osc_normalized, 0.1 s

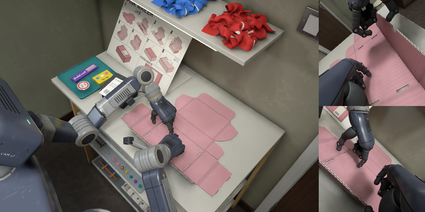R 466 -58 55, 17 3 -98, 96 21 17, 30, tips 16 16 107, 16 78 108, 6 43 74, -10 40 66, -22 39 60. L 554 58 16, 2 0 -100, -8 100 0, 49, tips 16 -4 124, 14 -92 125, 6 -44 72, -10 -41 64, -21 -40 58. Base. Camera 47 -382 925, 48 44 -76, 71 -70 4

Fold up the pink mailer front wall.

[0.080, 0.000, -0.002, 0.000, 0.000, 0.000, 0.44, 0.003, 0.008, -0.003, 0.000, 0.000, 0.000, 0.000, 0.000, 0.000, 0.000, 0.000, 0.000, 0.000, 0.000, 0.000, 0.000, 0.000, 0.000, 0.000, 0.000, 0.000, 0.03, 0.000, 0.000, 0.000, 0.000, -0.009, 0.003, 0.000, 0.000, 0.000, 0.000, 0.000, 0.000, 0.000, 0.000, 0.000, 0.000, 0.000, 0.000]
